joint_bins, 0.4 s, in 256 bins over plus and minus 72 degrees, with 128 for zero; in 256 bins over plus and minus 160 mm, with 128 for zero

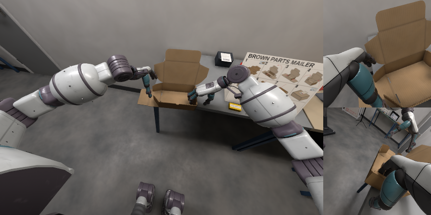R joints 66 41 -44 102 86 -79 -53, 643 -118 824, 0 3 -100, -10 99 3, 65, tips 21 16 153, 30 101 155, 6 101 154. L joints 62 58 -45 127 41 -67 70, 650 181 895, 4 -34 -94, -100 -9 0, 119, tips 21 18 149, 30 -134 151, 6 -135 152. Torso joints 439. Base. Camera 203 17 1380, 53 13 -84, 23 -97 0

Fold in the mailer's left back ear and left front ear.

128 128 128 128 128 128 128 139 128 128 128 128 128 128 128 128 128 127 129 129 128 127 128 131 254 128 128 128 128 128 128 128 128 128 128 128 128 128
